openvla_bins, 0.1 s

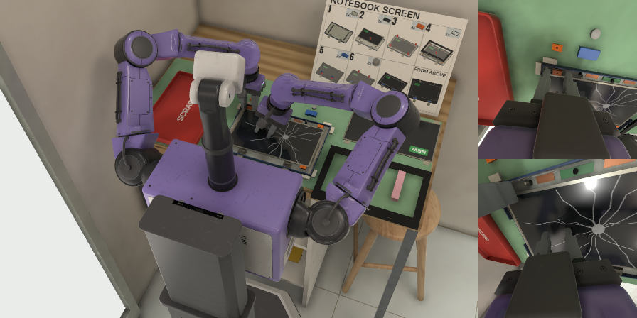R 78 -88 1594, -25 49 83, 88 47 -1, 29. L 34 -174 1661, 6 62 78, 92 27 -28, 27. Base. Camera 1228, -6 -62 -78

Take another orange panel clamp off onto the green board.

128 128 128 128 128 128 82 128 128 128 128 128 128 74 128 128 128
